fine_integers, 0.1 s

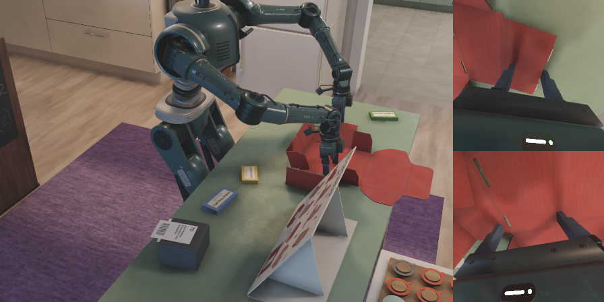R 558 -83 796, 14 0 -99, -1 100 0, 110. L 505 246 806, 10 -6 -99, -1 100 -6, 53. Base. Camera 841 -1604 1812, -35 77 -53, 91 41 0
55761,-8263,79586,-112,29972,25,10964,50487,24610,80609,-187,30442,-934,5321,0,0,0

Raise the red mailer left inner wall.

55676,-8298,78007,-126,29997,137,10972,50659,23353,82064,-199,30451,-1142,5005,-4,-6,1
